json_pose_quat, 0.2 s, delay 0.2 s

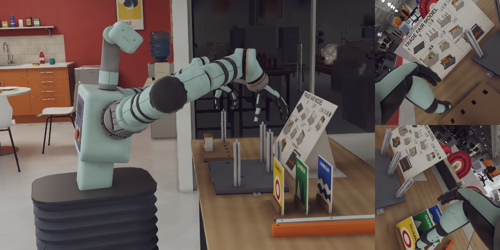R 479 -366 1136, 0 0 -100, 98 20 0, 81, tips 13 -10 103, 18 89 104, 3 90 105. L 567 226 1075, 0 -1 -100, -96 28 0, 44, tips 10 -11 104, 18 -68 105, 4 -68 105. Base. Camera -163 -1654 1413, 28 94 -20, 96 -29 -3
{"right": {"position": [0.479, -0.366, 1.136], "rotation": [0.000, 0.632, 0.775, 0.001], "gripper": 0.081, "thumb": [0.013, -0.010, 0.103], "index": [0.018, 0.089, 0.104], "middle": [0.003, 0.090, 0.105]}, "left": {"position": [0.567, 0.226, 1.075], "rotation": [0.001, 0.601, -0.799, 0.003], "gripper": 0.044, "thumb": [0.010, -0.011, 0.104], "index": [0.018, -0.068, 0.105], "middle": [0.004, -0.068, 0.105]}, "base": [0.000, 0.000, 0.000]}

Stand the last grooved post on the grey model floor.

{"right": {"position": [0.479, -0.366, 1.135], "rotation": [0.000, 0.632, 0.775, 0.000]}, "left": {"position": [0.597, 0.317, 1.074], "rotation": [-0.003, 0.604, -0.797, 0.002], "gripper": 0.045, "middle": [0.004, -0.068, 0.106]}}
